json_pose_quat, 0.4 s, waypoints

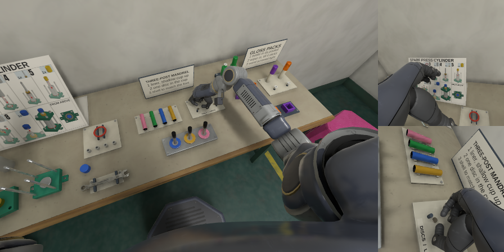R 547 -186 23, 0 0 -100, 56 83 0, 6, tips 17 32 106, 18 62 108, 6 44 74, -10 40 66, -22 39 60. L 365 322 407, 45 -25 -86, -76 -61 -22, 96, tips 15 12 123, 21 -106 124, 4 -106 125, -13 -107 122, -28 -104 102. Base. Head -14 59. Camera 98 -16 635, 50 -13 -86, -25 -97 0
{"right": {"position": [0.547, -0.186, 0.023], "rotation": [0.001, -0.293, -0.956, 0.000], "gripper": 0.006, "thumb": [0.017, 0.032, 0.106], "index": [0.018, 0.062, 0.108], "middle": [0.006, 0.044, 0.074], "ring": [-0.010, 0.040, 0.066], "little": [-0.022, 0.039, 0.060]}, "left": {"position": [0.365, 0.322, 0.407], "rotation": [0.009, 0.855, -0.444, 0.267], "gripper": 0.096, "thumb": [0.015, 0.012, 0.123], "index": [0.021, -0.106, 0.124], "middle": [0.004, -0.106, 0.125], "ring": [-0.013, -0.107, 0.122], "little": [-0.028, -0.104, 0.102]}, "base": [0.000, 0.000, 0.000], "head": [-0.253, 1.027]}

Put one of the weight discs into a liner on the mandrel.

{"right": {"position": [0.549, -0.180, 0.001], "gripper": 0.007, "thumb": [0.018, 0.032, 0.107], "middle": [0.007, 0.044, 0.074], "ring": [-0.010, 0.041, 0.066], "little": [-0.021, 0.039, 0.060]}, "left": {"position": [0.365, 0.323, 0.407]}, "head": [-0.251, 1.026]}
